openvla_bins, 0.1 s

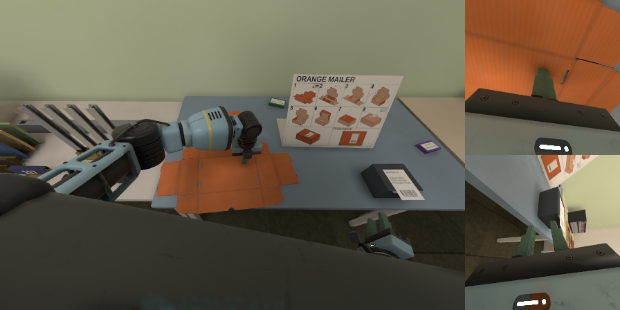R 448 202 480, 53 -47 70, 24 -71 -66, 30. L 52 25 670, 0 58 81, 99 -8 6, 0. Base. Head 10 55. Camera 1337, 0 -57 -82

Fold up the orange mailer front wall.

110 143 135 122 114 103 70 134 134 124 128 128 128 0 128 128 128 128 128
